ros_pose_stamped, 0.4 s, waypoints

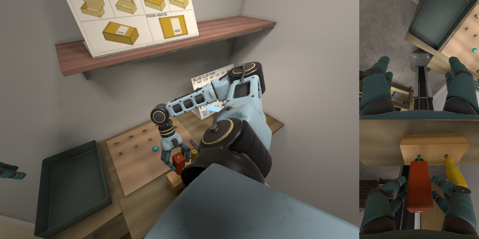R 234 -331 987, -45 23 -86, -46 -89 0, 50, tips 19 -33 131, 19 33 131, -19 33 131, -19 -33 131. L 510 46 1207, 0 0 -100, 0 -100 0, 112, tips 19 66 131, 19 -66 131, -19 -66 131, -19 66 131. Base. Head -62 45. Camera 92 -74 1534, 33 -62 -71, -88 -47 0
right_pose: {position: {x: 0.2342, y: -0.3306, z: 0.9871}, orientation: {x: -0.937, y: 0.229, z: 0.256, w: 0.062}}
right_gripper: {position: 0.0496}
right_thumb: {thumb_x: 0.0185, thumb_y: -0.0328, thumb_z: 0.1310}
right_index: {index_x: 0.0186, index_y: 0.0330, index_z: 0.1313}
right_middle: {middle_x: -0.0186, middle_y: 0.0328, middle_z: 0.1310}
right_ring: {ring_x: -0.0186, ring_y: -0.0330, ring_z: 0.1313}
left_pose: {position: {x: 0.5104, y: 0.0457, z: 1.2068}, orientation: {x: -1.000, y: 0.000, z: 0.001, w: 0.001}}
left_gripper: {position: 0.1117}
left_thumb: {thumb_x: 0.0186, thumb_y: 0.0661, thumb_z: 0.1310}
left_index: {index_x: 0.0186, index_y: -0.0661, index_z: 0.1310}
left_middle: {middle_x: -0.0186, middle_y: -0.0661, middle_z: 0.1310}
left_ring: {ring_x: -0.0186, ring_y: 0.0661, ring_z: 0.1310}
base: {forward: 0.0000, left: 0.0000, turn_left: 0.000}
head: {pan: -1.081, tilt: 0.784}

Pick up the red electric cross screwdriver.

right_pose: {position: {x: 0.2344, y: -0.3311, z: 0.9861}, orientation: {x: -0.938, y: 0.229, z: 0.254, w: 0.062}}
right_gripper: {position: 0.0371}
right_thumb: {thumb_x: 0.0185, thumb_y: -0.0238, thumb_z: 0.1310}
right_index: {index_x: 0.0186, index_y: 0.0239, index_z: 0.1313}
right_middle: {middle_x: -0.0186, middle_y: 0.0238, middle_z: 0.1310}
right_ring: {ring_x: -0.0186, ring_y: -0.0240, ring_z: 0.1313}
left_pose: {position: {x: 0.5105, y: 0.0456, z: 1.2067}, orientation: {x: -1.000, y: 0.000, z: 0.001, w: 0.001}}
base: {forward: 0.0000, left: 0.0001, turn_left: 0.000}
